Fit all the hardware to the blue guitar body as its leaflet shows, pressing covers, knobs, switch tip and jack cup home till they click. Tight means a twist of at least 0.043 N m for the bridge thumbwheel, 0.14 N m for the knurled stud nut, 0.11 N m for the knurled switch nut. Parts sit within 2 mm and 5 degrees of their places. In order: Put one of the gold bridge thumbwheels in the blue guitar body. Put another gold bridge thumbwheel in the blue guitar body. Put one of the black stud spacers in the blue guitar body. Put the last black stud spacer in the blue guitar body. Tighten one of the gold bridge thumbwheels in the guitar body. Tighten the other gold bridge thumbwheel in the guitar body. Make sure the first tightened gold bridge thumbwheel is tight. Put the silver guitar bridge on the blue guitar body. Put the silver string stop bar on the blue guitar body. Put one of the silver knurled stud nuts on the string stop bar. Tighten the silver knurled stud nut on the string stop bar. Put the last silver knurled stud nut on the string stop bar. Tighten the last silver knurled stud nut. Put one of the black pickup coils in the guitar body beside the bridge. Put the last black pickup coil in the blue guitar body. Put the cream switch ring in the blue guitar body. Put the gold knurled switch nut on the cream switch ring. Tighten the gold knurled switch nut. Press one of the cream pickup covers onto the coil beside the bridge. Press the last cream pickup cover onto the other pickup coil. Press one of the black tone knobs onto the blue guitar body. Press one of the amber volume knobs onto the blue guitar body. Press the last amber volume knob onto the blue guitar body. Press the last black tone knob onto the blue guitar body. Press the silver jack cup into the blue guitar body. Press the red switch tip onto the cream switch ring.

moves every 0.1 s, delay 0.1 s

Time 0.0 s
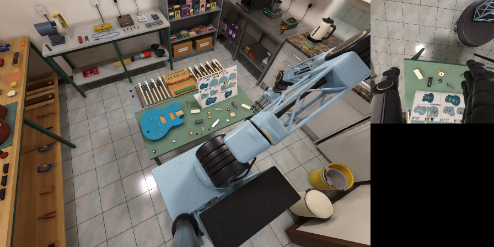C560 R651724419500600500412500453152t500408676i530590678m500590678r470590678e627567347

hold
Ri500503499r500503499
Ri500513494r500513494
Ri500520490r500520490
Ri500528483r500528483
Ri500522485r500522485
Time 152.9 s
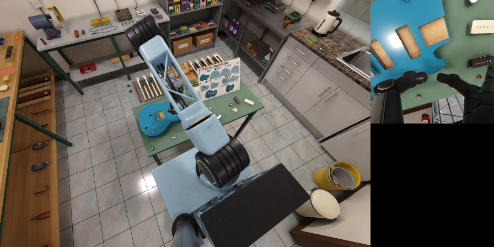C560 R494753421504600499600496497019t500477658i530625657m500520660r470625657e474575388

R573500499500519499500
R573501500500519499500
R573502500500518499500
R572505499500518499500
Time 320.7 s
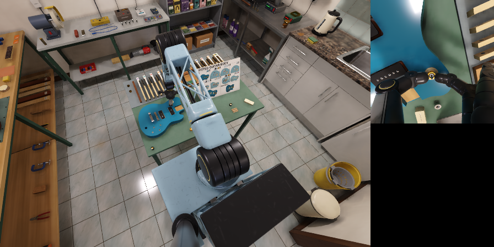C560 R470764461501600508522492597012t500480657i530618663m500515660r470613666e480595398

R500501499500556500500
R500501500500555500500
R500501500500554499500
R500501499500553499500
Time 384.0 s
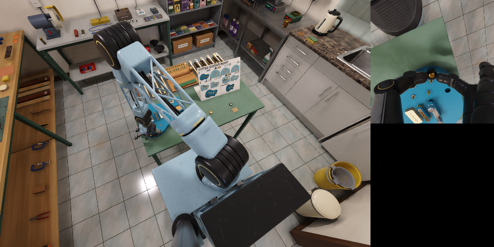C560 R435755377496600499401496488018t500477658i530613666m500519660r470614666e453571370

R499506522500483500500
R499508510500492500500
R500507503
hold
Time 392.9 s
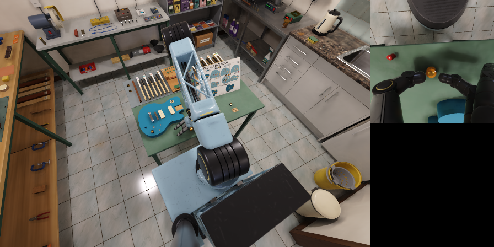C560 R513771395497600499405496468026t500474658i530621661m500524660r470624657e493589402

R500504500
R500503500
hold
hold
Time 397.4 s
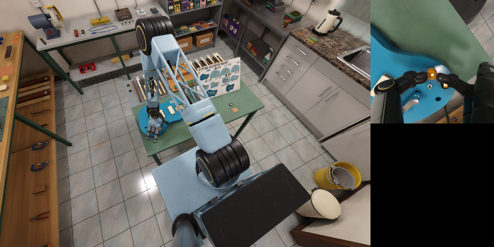C560 R449759388498600496458496409017t500478658i530614666m500519660r470613666e474576388

R500502500
hold
R500502500
hold
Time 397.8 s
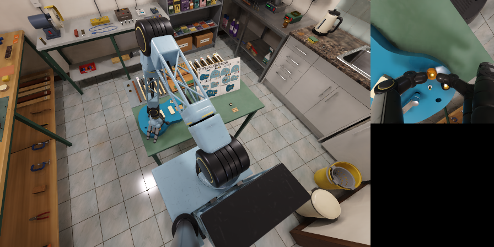C560 R449759388498600496458496409017t500478658i530614666m500519660r470613666e473577388

R500502499
R500503500
R501504500
R500503500
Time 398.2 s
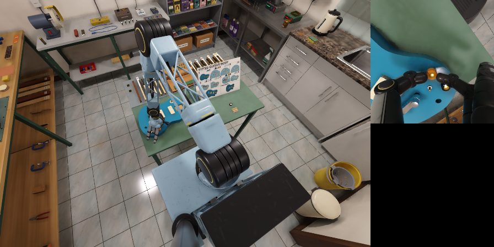C560 R449761388498600496458496409017t500478658i530614666m500519660r470613666e472578388

hold
R500500500
hold
hold
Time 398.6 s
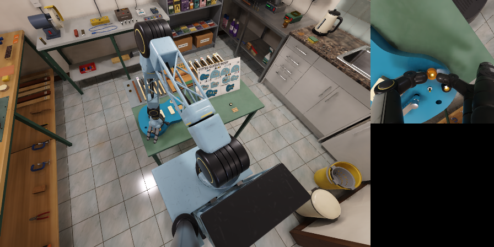C560 R449761388498600496458496409017t500478658i530614666m500518660r470613666e472578388

Rt500502499m500496498
Rt500505498i500503498m500492496r500498501
R500502500t500508496i500500499m500487493r500494504
R500503500i500497502m500486493r500492505
R500505500t500509496i500494504r500492505
R500507500i500492505r500492505
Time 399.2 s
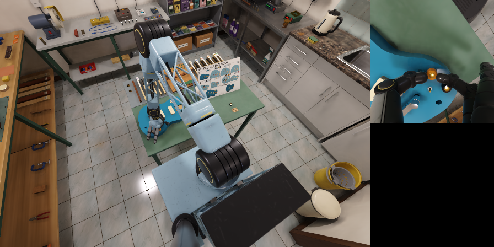C560 R448761388498600496458496409017t500478658i530613666m500519660r470607670e472578388

R500508500i500492505r500492505
R500509500i500492505r500493504
Ri500492504
hold
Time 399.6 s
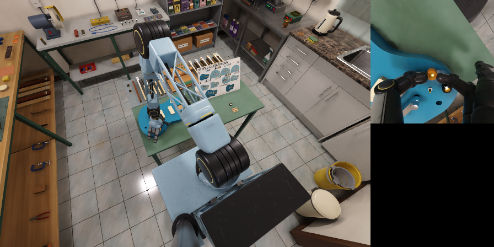C560 R448762389498600496458496409017t500478657i530604672m500519659r470599675e471579388

R500504500
R500501500i500495502r500499500
R500499500
R500497500
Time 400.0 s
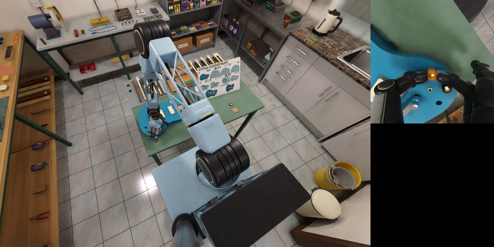C560 R449762388498600496458496409017t500478658i530597675m500519660r470597676e472578388

Rr500498501
R500498500
hold
hold
R500500500
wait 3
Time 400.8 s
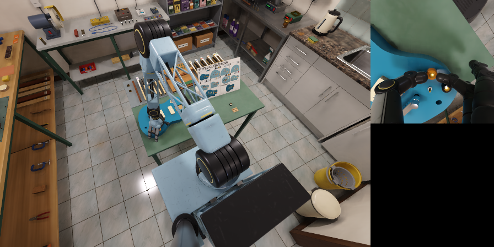C560 R449761388498600496458496409017t500478658i530595676m500519661r470594677e472578388

Rt500505497m500491495
Rt500501499m500498499
Rt500499500m500501500
hold
Rt500498500m500502500
Ri500502499m500502500r500502499
Rt500497500i500515492m500504500r500516491
Ri500517491r500519489
Rt500499500i500516490r500519488
Ri500515489r500515489
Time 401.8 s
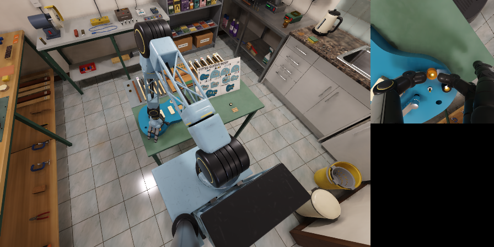C560 R449761388498600496458496409024t500475658i530609669m500523661r470609668e472578388

Ri500513490r500512491
Ri500509493
Ri500505496r500504496
Rm500499499r500502499
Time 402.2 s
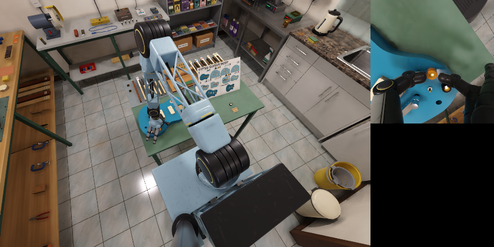C560 R449761388498600496458496409024t500475658i530623659m500523661r470623658e472578388

hold
R500497500
R500492500
R506486502t500499500m500502500
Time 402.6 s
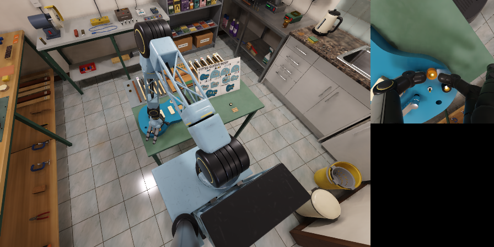C560 R449761388498600496458496409024t500475658i530624657m500522660r470625657e473577388

R521482509500501500500
R538482517500502500500
R554487524500503500500
R563493528500503500500
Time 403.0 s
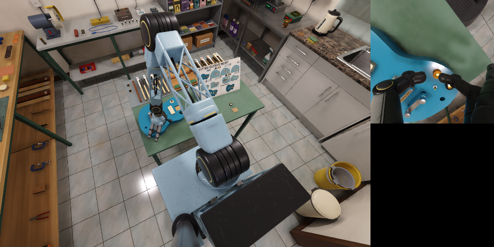C560 R459754393498600496457496410026t500474658i530624657m500524660r470625657e485570392

R565497529500503500500
R565499529500503500500
R566500529500504500500e561500515
R567500530500504500500e558500511
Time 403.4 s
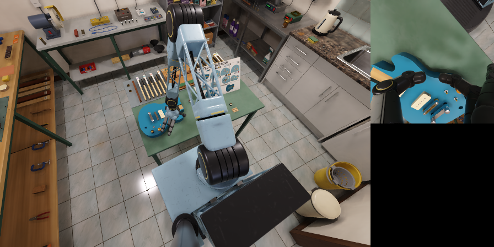C560 R485753405498600497453496412026t500474658i530624657m500524660r470625657e510570399

R567500530500504500500e557501508
R567500530500504499500e557502505
R566502529500504499500e555504503
R565503529500503500500e556507501
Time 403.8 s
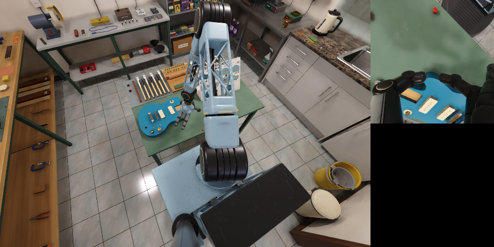C560 R512753417498600497448496415026t500474658i530624657m500524660r470625657e534571401

R565506529501503500500e561511500
R566509530501503500500e564517498
R565515529500504500500e563524497
R561520527500503500500e557528496
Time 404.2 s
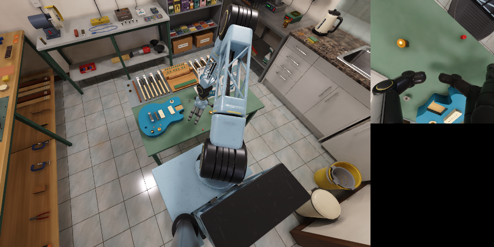C560 R539756429498600497444496417026t500474658i530624657m500524660r470625657e560577401

R549526522501503499500e544532498
R534528516e527531501
R517525508e510525504
R505518503501500500500e499516505
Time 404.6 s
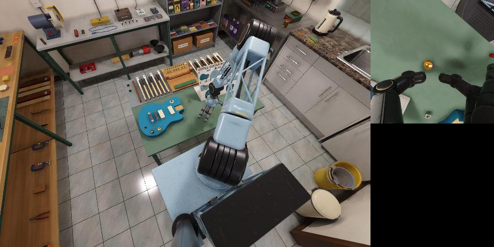C560 R557766437498600497441496419027t500474658i530624657m500524660r470625657e574590400

R499509500
hold
hold
R500500499
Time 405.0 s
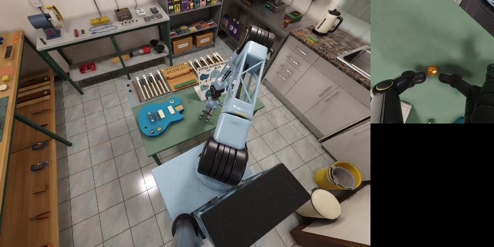C560 R557769438498600497441496419027t500474658i530624657m500524660r470625657e574592401

hold
hold
R500501499
R500503498500501500500
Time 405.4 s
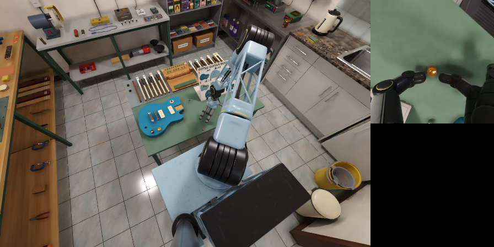C560 R557770437498600497441497419027t500474658i530624657m500524660r470625657e573592401

R500504498
R500504499
R500504500
R500504500
